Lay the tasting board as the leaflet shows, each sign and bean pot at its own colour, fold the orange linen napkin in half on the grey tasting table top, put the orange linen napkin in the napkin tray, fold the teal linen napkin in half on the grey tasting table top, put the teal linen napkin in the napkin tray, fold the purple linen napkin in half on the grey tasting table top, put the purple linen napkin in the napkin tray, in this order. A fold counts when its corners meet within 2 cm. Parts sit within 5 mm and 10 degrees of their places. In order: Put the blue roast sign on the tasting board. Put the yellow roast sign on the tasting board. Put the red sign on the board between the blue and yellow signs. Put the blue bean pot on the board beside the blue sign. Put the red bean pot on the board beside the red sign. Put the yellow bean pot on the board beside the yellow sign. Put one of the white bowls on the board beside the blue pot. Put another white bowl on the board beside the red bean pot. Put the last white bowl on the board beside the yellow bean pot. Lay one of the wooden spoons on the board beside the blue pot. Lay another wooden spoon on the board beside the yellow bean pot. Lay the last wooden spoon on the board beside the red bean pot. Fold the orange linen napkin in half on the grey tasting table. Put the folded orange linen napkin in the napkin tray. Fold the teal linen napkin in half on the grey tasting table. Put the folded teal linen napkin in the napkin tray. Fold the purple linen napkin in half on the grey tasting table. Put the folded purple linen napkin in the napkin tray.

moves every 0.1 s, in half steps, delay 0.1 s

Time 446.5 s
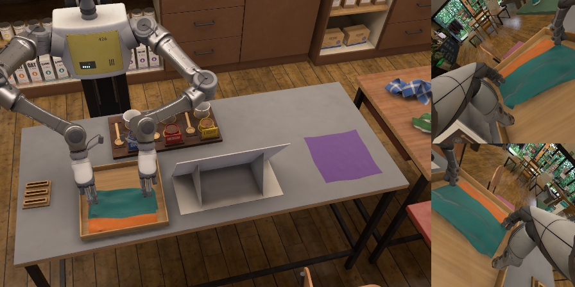C547 R393833498499600502525502403083t511502634i525601636m507601635r489543571e310743551 L443833507500600502485498599083t511499634i526400636m507399636r489457571e499786600

R497466527492500496500 L490466527492500499500
R497468527493500498500 L490468527493500498500
R498474521494500499500 L491474522494500499500
R499482516 L494482515
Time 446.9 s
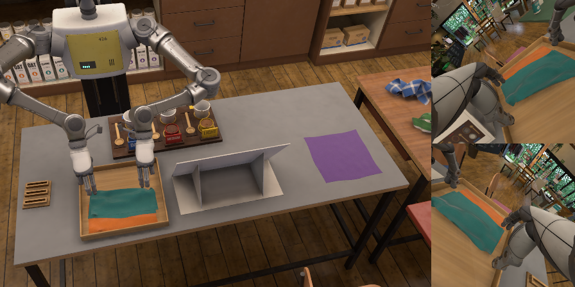C547 R392826503502600496525495403083t511502634i525601636m507601635r489543571e306738553 L441826512501600495485505599083t511499634i526400636m507399636r489457571e502784603

R499490508497500500500 L497490510
L498494504500500500500
R498500501500500500500
hold
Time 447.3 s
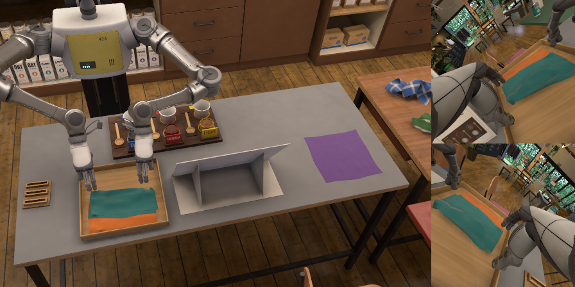C547 R392823505502600493525492404083t511502634i525601636m507601635r489543571e305737553 L440823515501600493485507599083t511499634i526400636m507399636r489457571e503784603

R498498501 Li499507500
Li500517501
Li504510502
Li502517499
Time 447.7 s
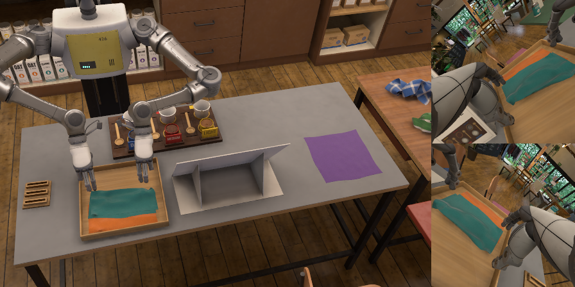C547 R392823505502600493525493404083t511502634i525601636m507601635r489543571e305737553 L440823515501600493485507599079t511499634i526408636m507399636r489457571e503784603

Li500516498
Li498516498
Li497515496
Li497515495
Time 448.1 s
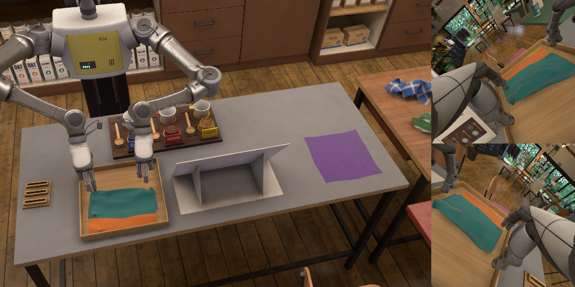C547 R392823505502600493525493404083t511502634i525601636m507601635r489543571e305737553 L440823515501600493485507599069t511499634i527428635m507399636r489457571e503784603

Li497515494
Li498514493
Li498514492
Li498511493
